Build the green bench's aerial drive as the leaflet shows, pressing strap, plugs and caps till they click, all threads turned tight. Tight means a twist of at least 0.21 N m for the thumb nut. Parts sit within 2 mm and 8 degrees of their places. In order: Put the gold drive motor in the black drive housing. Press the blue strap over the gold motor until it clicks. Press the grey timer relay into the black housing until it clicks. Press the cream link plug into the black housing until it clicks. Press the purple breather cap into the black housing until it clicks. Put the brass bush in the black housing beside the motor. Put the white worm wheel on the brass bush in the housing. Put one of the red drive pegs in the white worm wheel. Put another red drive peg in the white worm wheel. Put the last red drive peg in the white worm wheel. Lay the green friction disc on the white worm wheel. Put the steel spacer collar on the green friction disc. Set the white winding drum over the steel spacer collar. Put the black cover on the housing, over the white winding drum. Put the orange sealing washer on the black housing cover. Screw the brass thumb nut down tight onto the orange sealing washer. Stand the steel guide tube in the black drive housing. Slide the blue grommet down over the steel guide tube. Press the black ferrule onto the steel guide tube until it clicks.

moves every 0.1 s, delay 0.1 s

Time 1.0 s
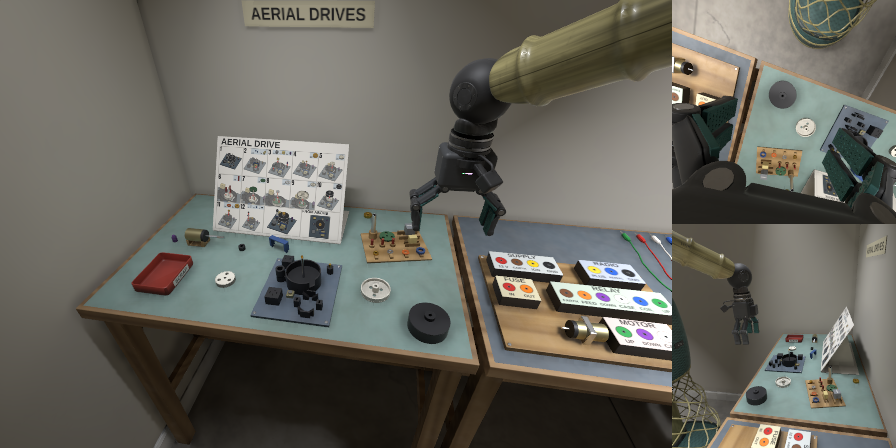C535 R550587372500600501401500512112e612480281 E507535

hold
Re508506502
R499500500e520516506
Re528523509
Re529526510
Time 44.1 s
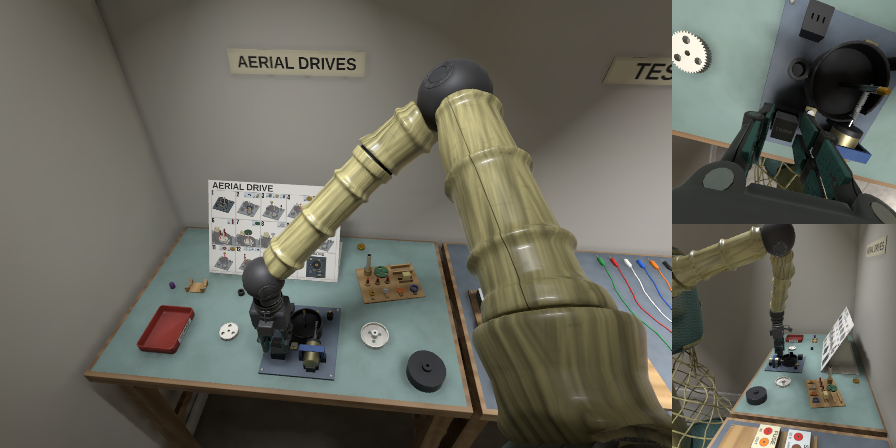C540 R461686362500600500600500490036e546546382 E473539

R522482500500499500503e528489495
R537494500500498500503e539494496
R549501503500497500500e547498494
R555503508499497500500e554499491
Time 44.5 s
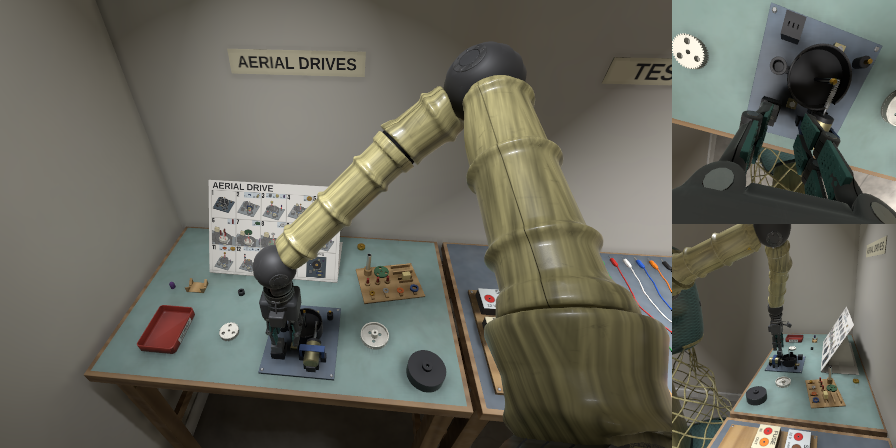C540 R470679362500600501600500492039e558541380 E473539

R554503517499496500500e556500488
R550503527500496499500e553502487
R546503535500497499500e547504487
R543503540500497499500e545504486
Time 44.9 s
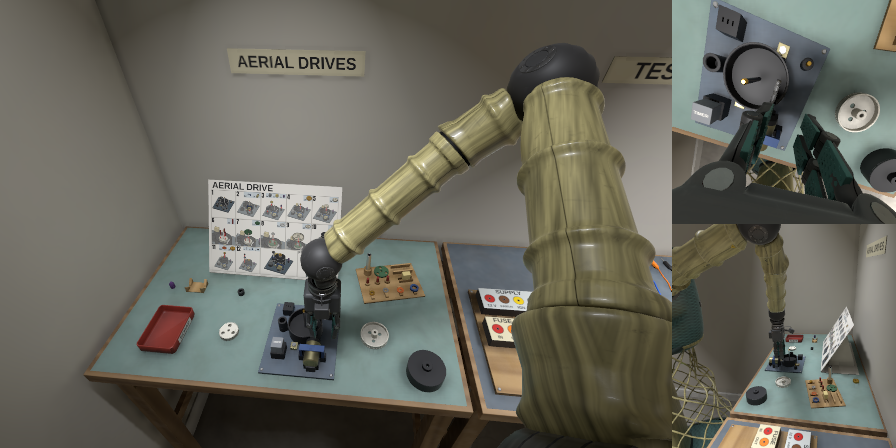C540 R493680369499600500600501497039e581541376 E472539

R542503542500497499500e540506486
R542503542501497499500e537508486
R541502543501496500500e534507486
R541504542500496500500e532509486
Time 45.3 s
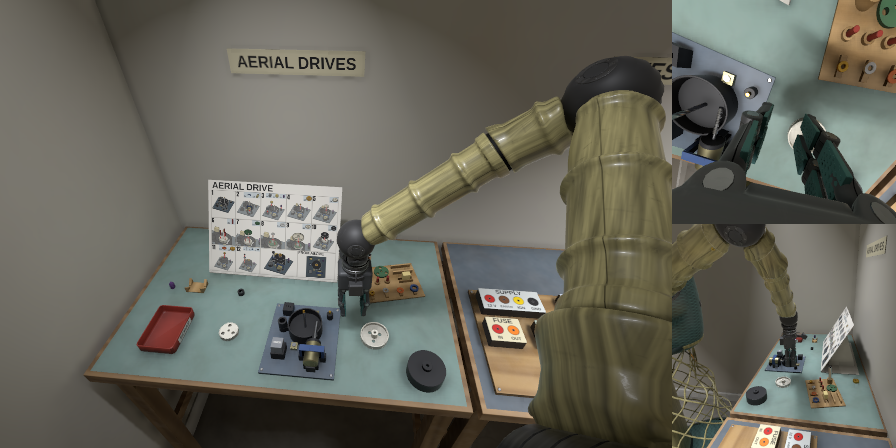C540 R511681387500600500600500502039e600544369 E472539

R541503542500497499500e528510487
R542503541501497499500e525510488
R541502542501497500500e522510489
R540502540501497500500e518511491
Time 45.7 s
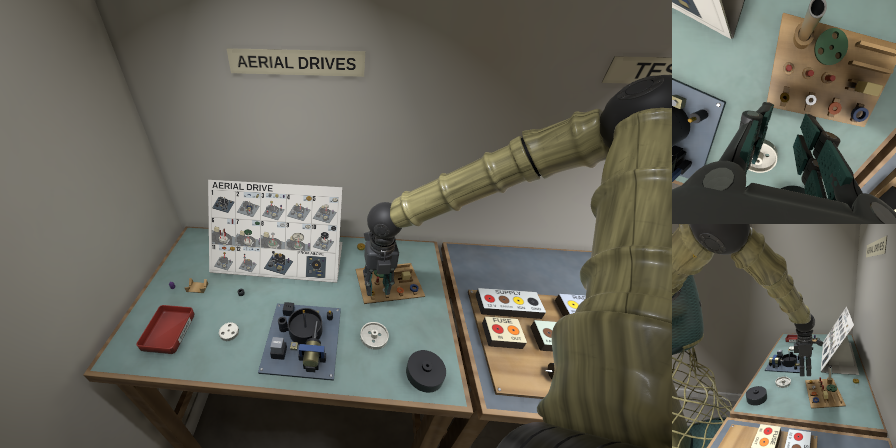C540 R530683405500600500600500507039e613549363 E472539

R536502537501497499500e514510493
R532502532501497499500e510508495
R525502525e505507498
R520501520500499499500e503505499
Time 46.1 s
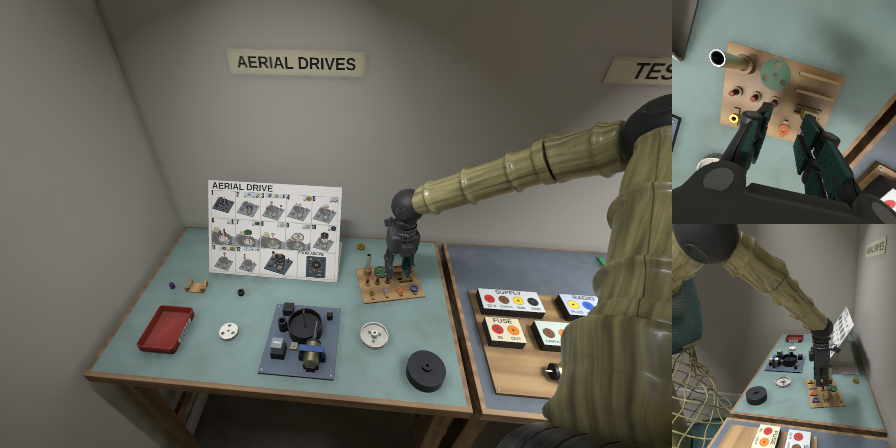C540 R546684420500600500599500512039e620553359 E472539

R513500513500499500500
R507500508501499500500
R502499503
hold
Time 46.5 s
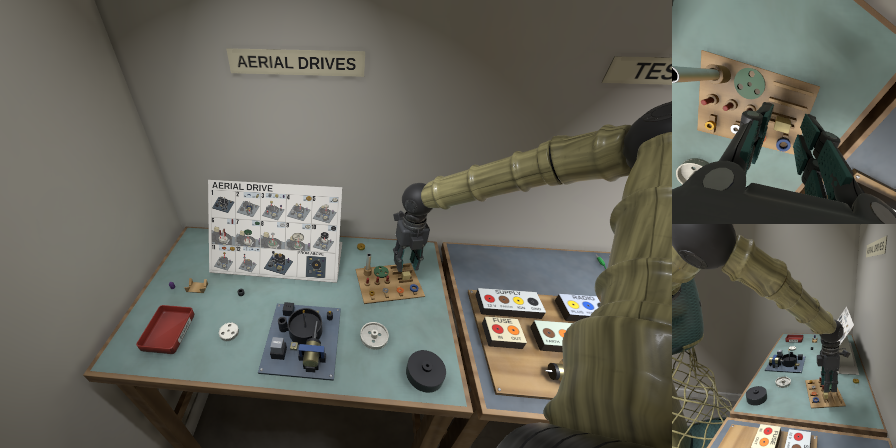C540 R553684427500600500599500513039e621555359 E473539

hold
hold
R500505500
R499512500
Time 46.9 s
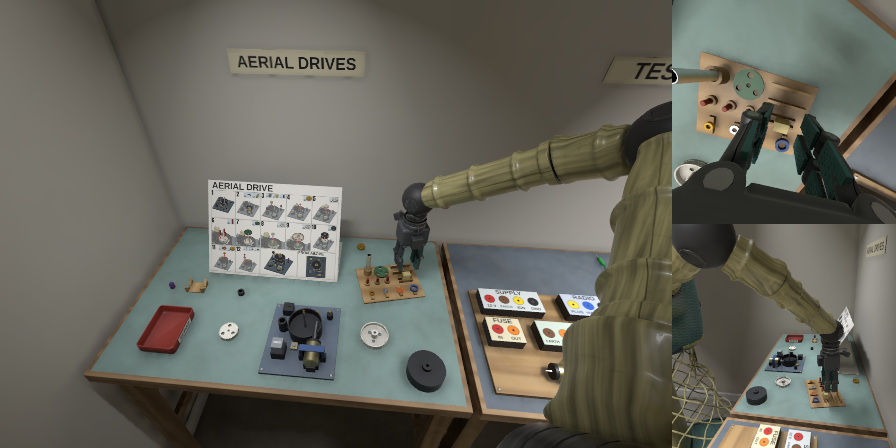C540 R553684427500600500599500513039e621555359 E473539

R499517499
R499518499
R499514500
R500509499
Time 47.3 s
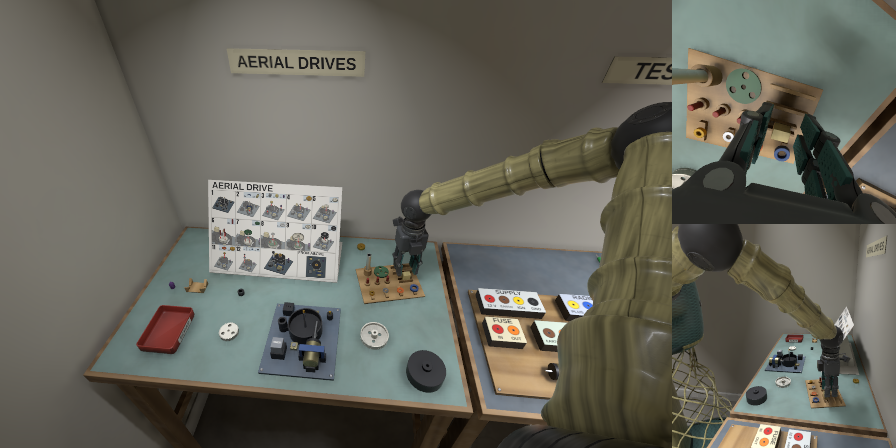C540 R553691427500600500599500513039e618557361 E473539

R500504499
hold
hold
R499499500500500500473
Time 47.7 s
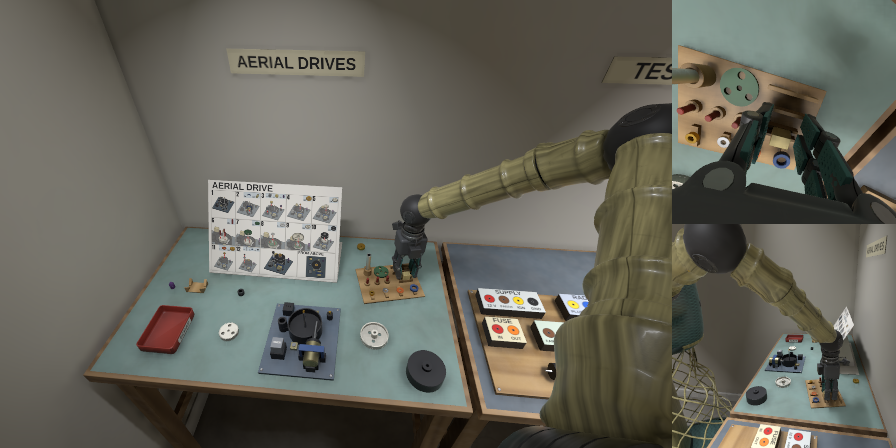C540 R553694427500600500599500513039e617557362 E472539

hold
hold
hold
hold
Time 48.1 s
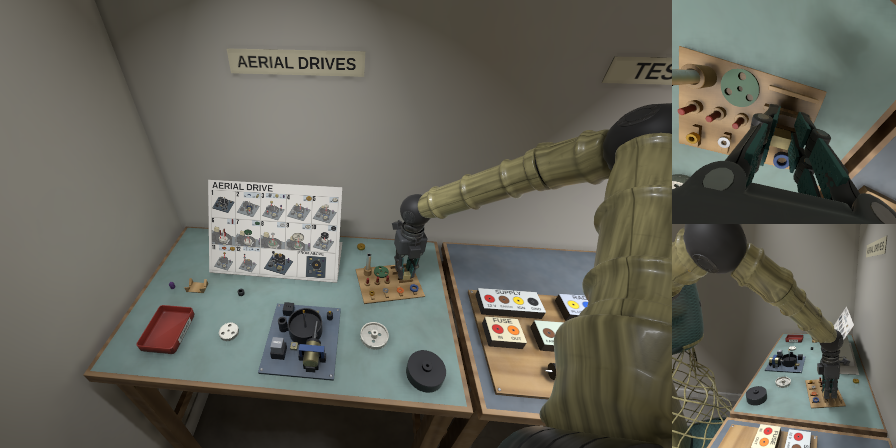C540 R552693427500600500599500513023e617557362 E472539

hold
R500493499
R499486499e505497496
R493478497e507495494
R485475494
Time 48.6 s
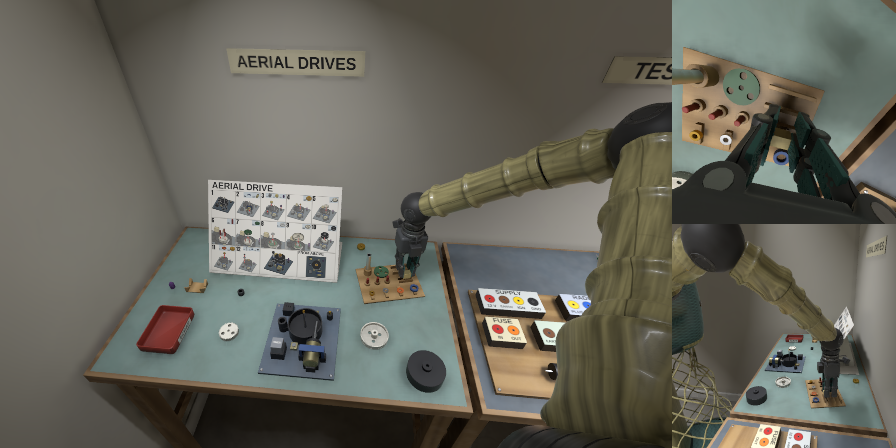C540 R553691427500600500599500513023e618557361 E473539

R470481490500502499500
R456491486500503499500
R448498483500504500500e467489518
R445499481500504500500e466492518
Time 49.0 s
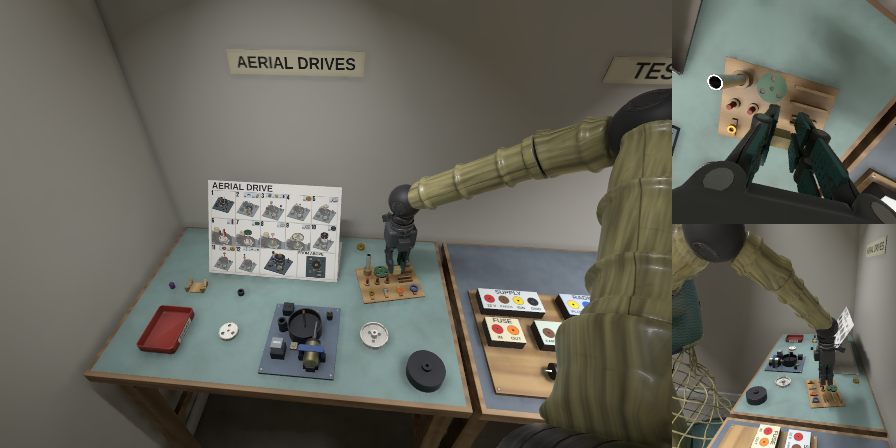C540 R541683424500600501599499511023e613551363 E472539

R446499480500504500500e463493518
R445500480500504501500e459492518
R445501481499505501500e458493517
R444499481500505501500e458494515
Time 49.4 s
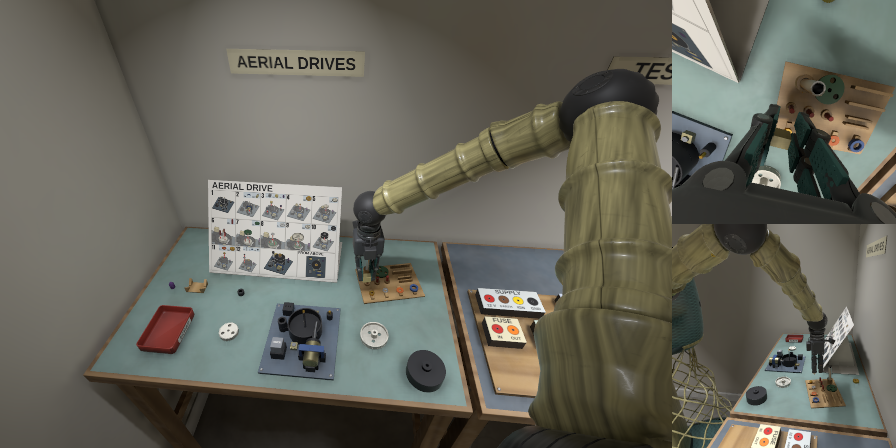C540 R517684416501600501600499505023e597547371 E472539

R444499481500504500500e455495514
R445499481500504500500e453496513
R446499482500504500500e454497511
R447500482500504501500e455498509
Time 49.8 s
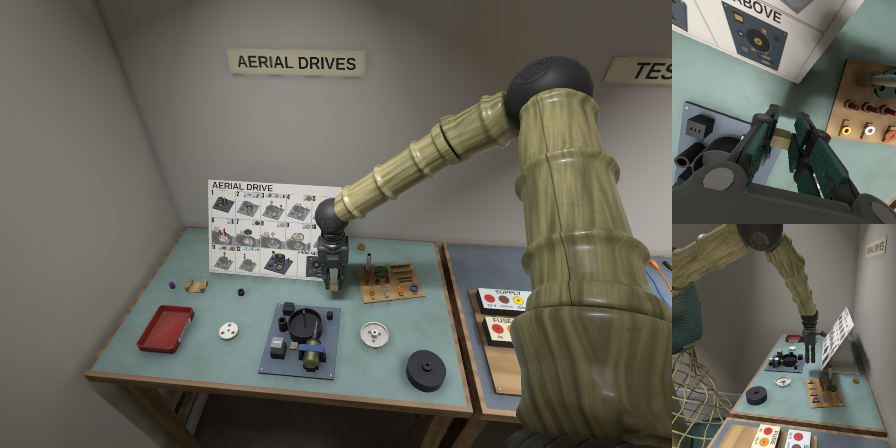C540 R493683408501600500600499498023e577545378 E472539

R452500484500504501500e459499507
R458499485500503500500e464499505
R467500488500502500500
R475499491500502501500
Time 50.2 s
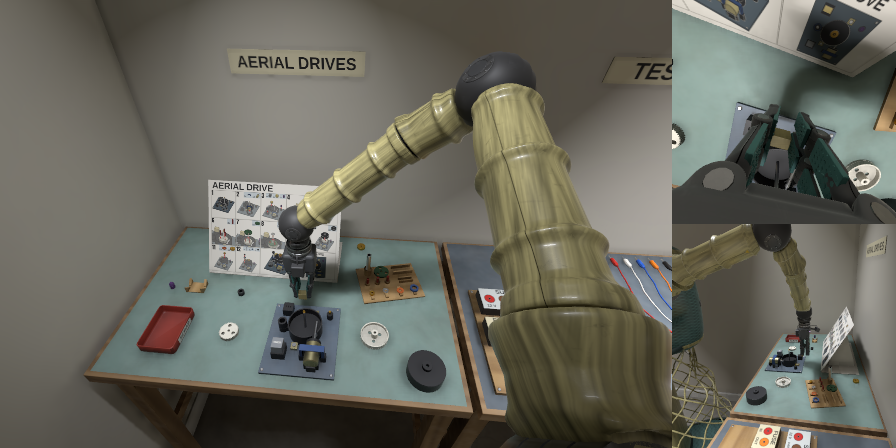C540 R473684401501600500600499492023e558544381 E472539

R483499494
R490500496
R495500498
hold
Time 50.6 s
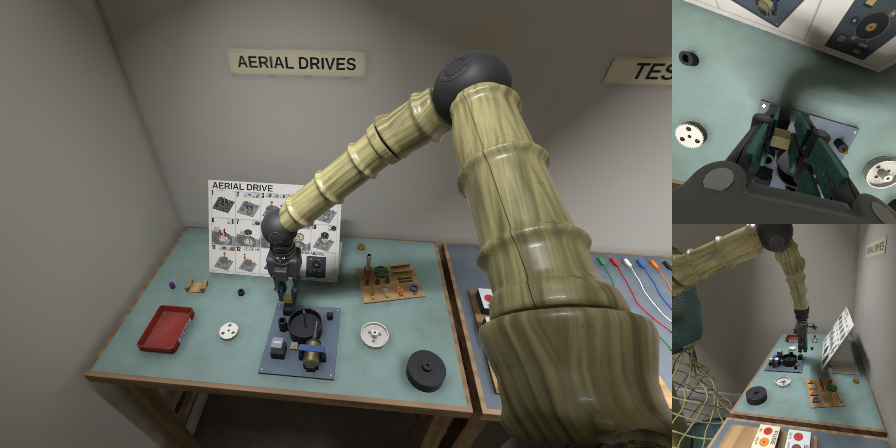C540 R464684398500600500600500491023e551544382 E472539

hold
hold
hold
R500504500
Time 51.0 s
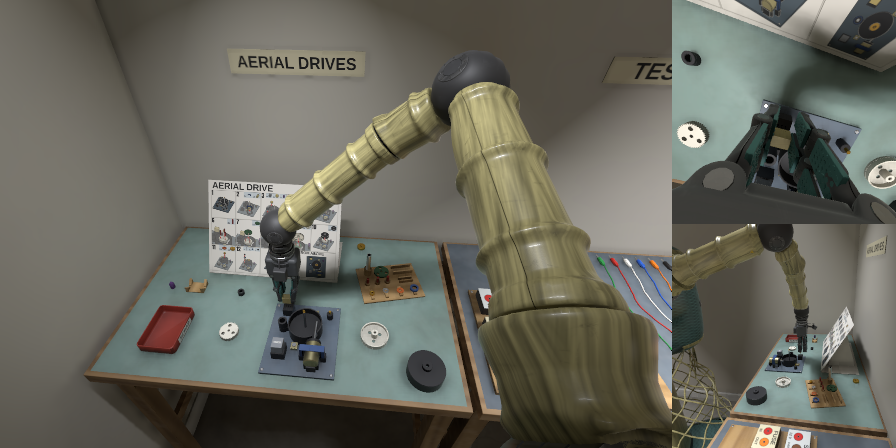C540 R464684398500600500600500491023e551544382 E472539

R500507500
R500508499
R500507500
R500506500
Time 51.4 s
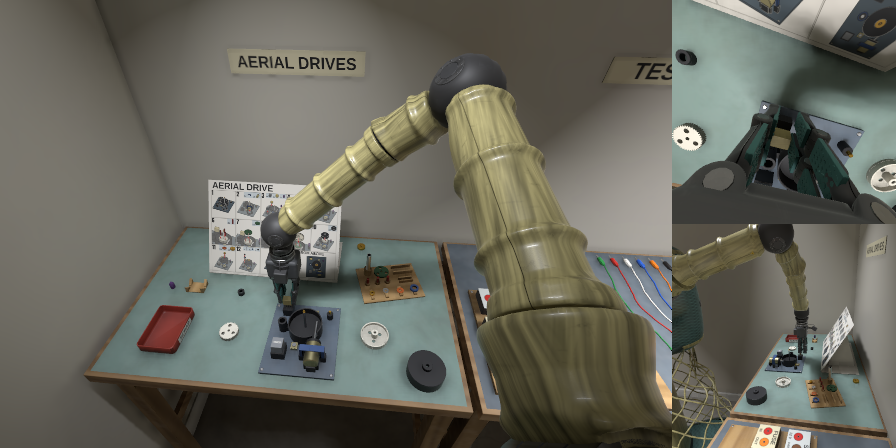C540 R464686398500600500600500491023e550545382 E472539

R500505500
hold
hold
R500506499
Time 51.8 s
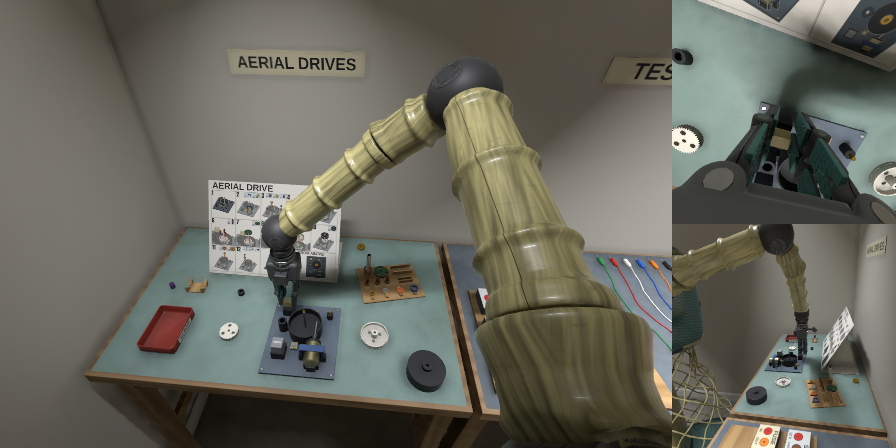C540 R464688398500600500600500491023e549546383 E472539

R500510499e497507502
R500512500e497508502
R500512500e496508502
R500513500
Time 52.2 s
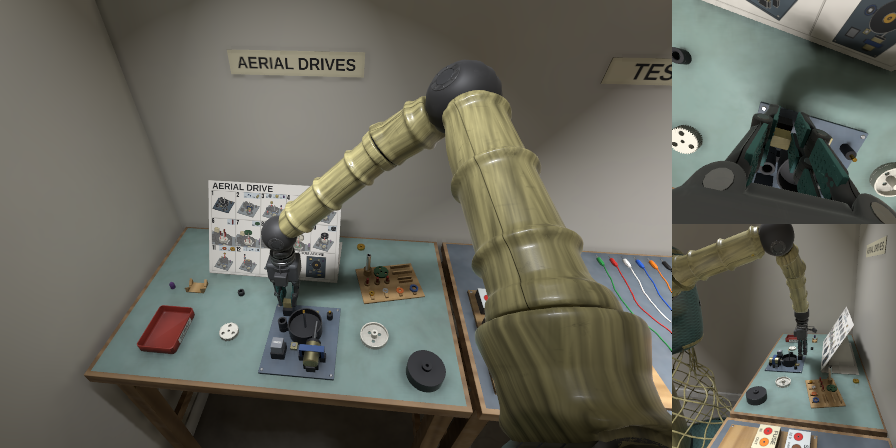C540 R464688398500600500600500491023e549548383 E472539

hold
hold
hold
R500506500
R500504500
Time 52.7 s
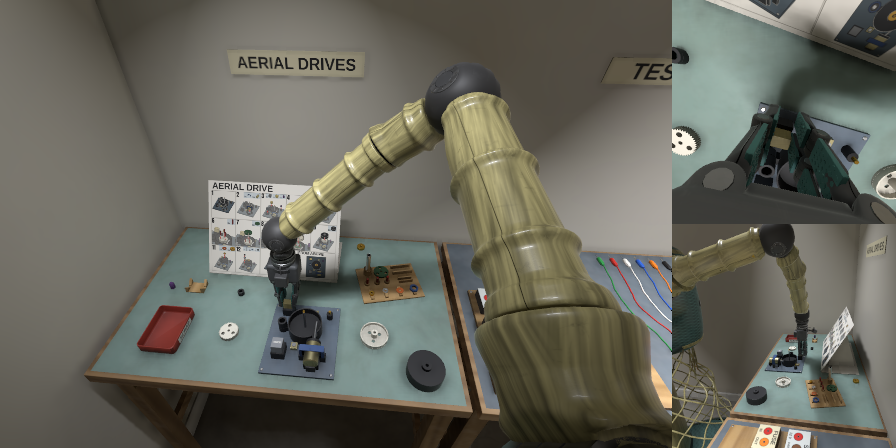C540 R464689398500600500600500491023e549549384 E472539

R500502500
R500501500501500499510
R500500500
hold
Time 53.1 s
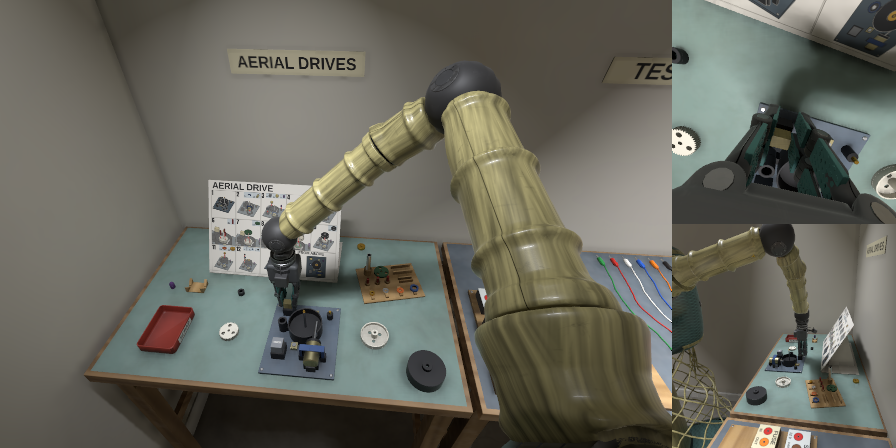C540 R464689398500600500600500491029e549548383 E472539

hold
R500499499
R499493499
R499486500
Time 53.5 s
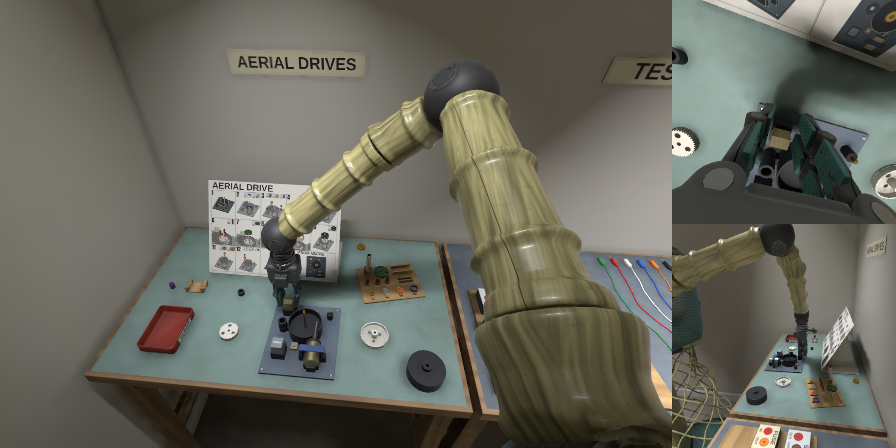C540 R464689398500600500600500491033e548547383 E472539

R495478501e507490497
R489476502500500500496
R474486505
R458498509
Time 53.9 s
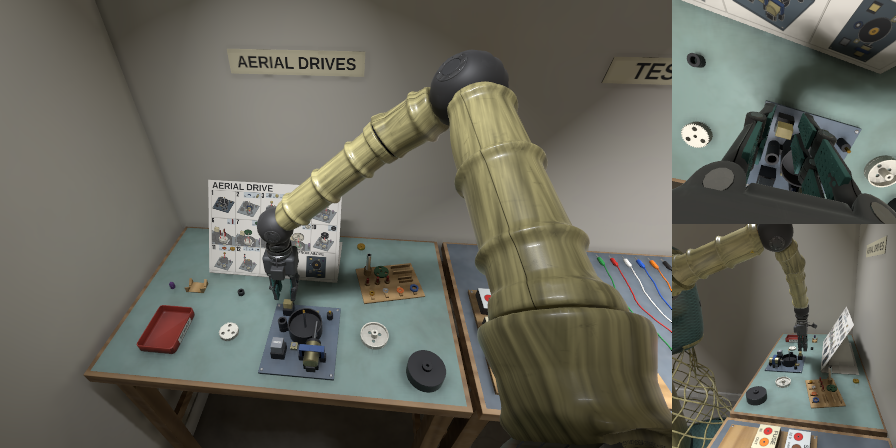C540 R462681398500600500600500491031e550543382 E473539

R446505511
R442506512e454522503
R441506512
R441506513
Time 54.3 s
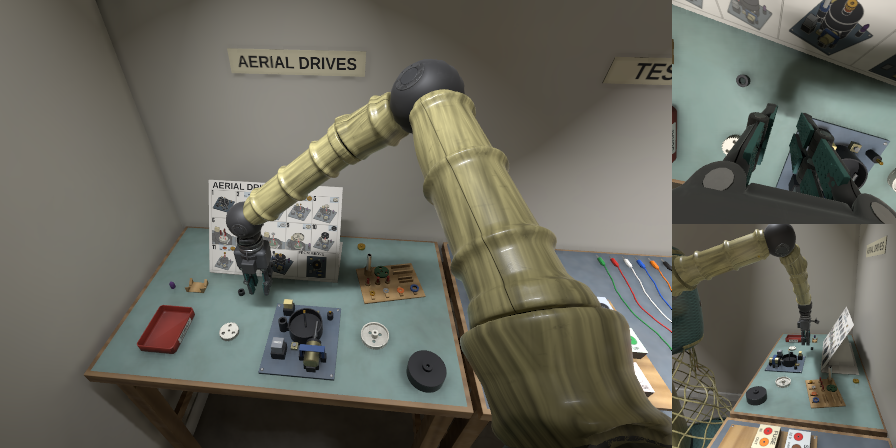C540 R441682403501600500600499491029e533549383 E473539

R439506513
R438506513
R439506513e452528490
R440506513e452532488
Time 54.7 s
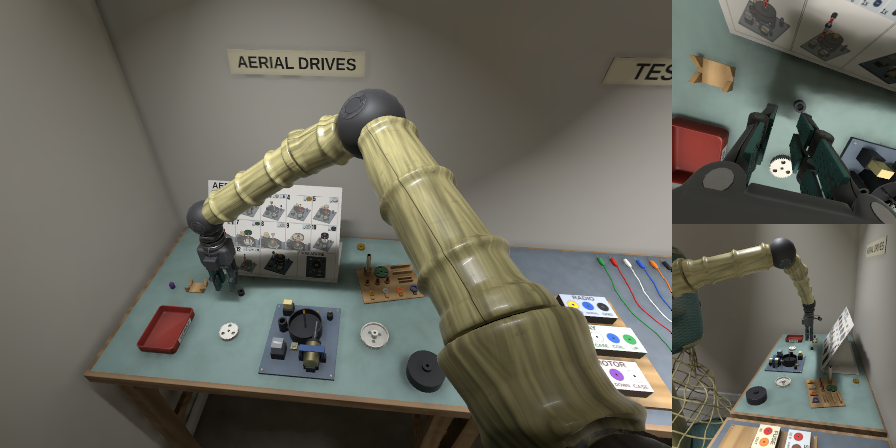C540 R416684408501600499600499491029e511559381 E473539

R441507513e452535485
R441506513e449534480
R445506511
R452504510
